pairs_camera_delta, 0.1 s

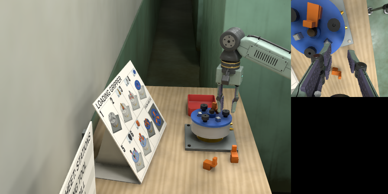R 288 33 1492, 1 92 40, 93 14 -34, 32. Base. Camera 1656, 0 -92 -40

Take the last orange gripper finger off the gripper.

position x=-12 y=-33 z=+42 rotation rx=+0.1 ry=+6.2 rz=+2.7 | base forward=+0 left=+0 turn_left=+0.0
